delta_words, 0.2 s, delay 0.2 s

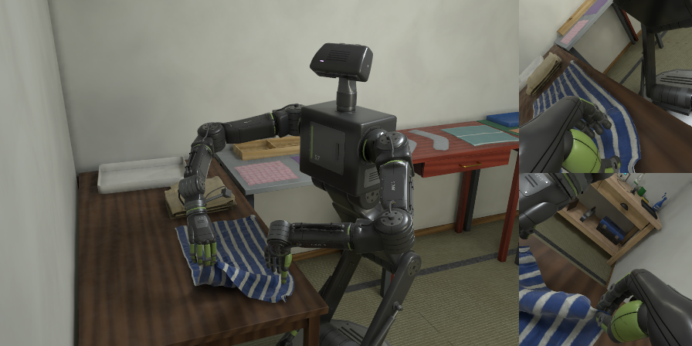R -158 766 1233, 1 100 -5, 33 -5 -94, 0, tips 16 43 122, 21 57 125, 5 57 125, -13 50 122, -27 53 109. L 61 826 1248, 0 100 1, 2 1 -100, 40, tips 14 -19 124, 22 -74 126, 4 -74 126, -13 -74 122, -28 -77 110. Base. Camera 899, 0 37 93, 100 1 0

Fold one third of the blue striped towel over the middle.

R right 0t502523489i499484493m500491496r500500500l500500500 L left 5 down 26 near 11 tipaway 1 cw 5 open 12t501506500i499494499m500494500r500494500l500494500 B500500500
